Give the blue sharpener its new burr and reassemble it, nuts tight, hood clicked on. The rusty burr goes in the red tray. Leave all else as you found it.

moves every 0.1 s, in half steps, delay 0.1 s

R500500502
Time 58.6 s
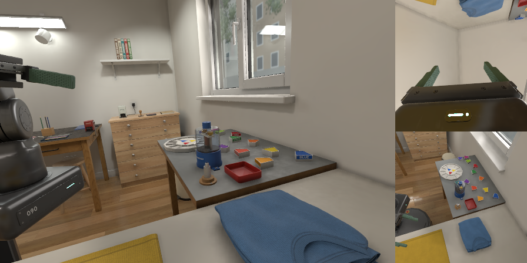C512 R451493311596524485514505599110e368402368

R500498502
hold
Re494508511
Re491516519
Re490518523
Re488520524
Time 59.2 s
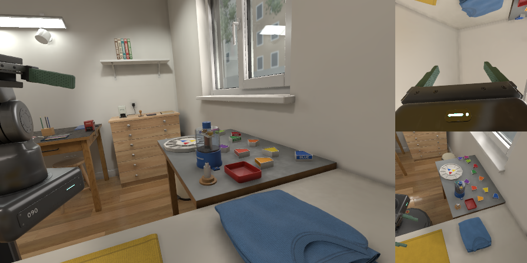C512 R451493311596524485514505599110e366405372

Re487524528
Re485530530
Re483532532
Re482536534
Re480540535
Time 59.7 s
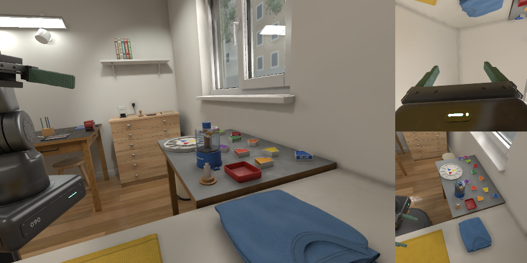C512 R451493311596524485514505599110e362413380

Re480544535
R500498500e480546533
Re481546531
Re481546529
Re481546527
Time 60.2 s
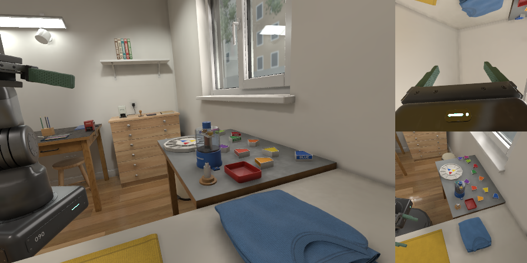C512 R451492311596524485514505599110e357425388

Re484546524
Re484546522
Re485546520
Re485546520
Re487546516
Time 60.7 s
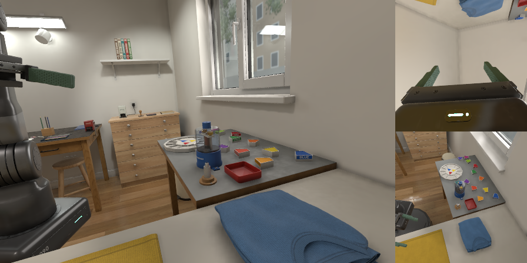C512 R451492311596524485514505599110e353438394

Re487546516
Re488546514
Re490544513
R502500500e490538509
Re493532507
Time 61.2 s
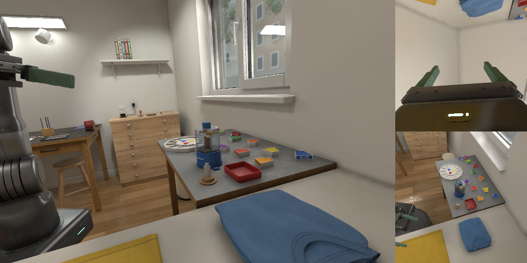C512 R451492311596524485514505599110e350450398

Re495526505
R500502500e495520503
Re497516504
hold
hold
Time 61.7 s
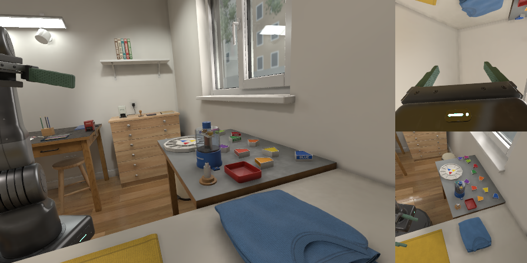C512 R451492311596524485514505599110e349455399

hold
hold
R511502508493494505475
R521504518484486510500
R536506528473478514500
R546506538463470516500
